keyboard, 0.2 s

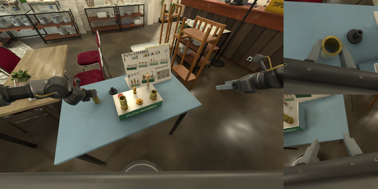R 411 351 357, -29 77 57, 90 0 44, 60. L -349 528 461, -8 70 70, 99 0 11, 41. Base. Camera 646, 0 76 65, 100 0 0

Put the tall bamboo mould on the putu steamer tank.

L> d8 r38 w2 e3 x10
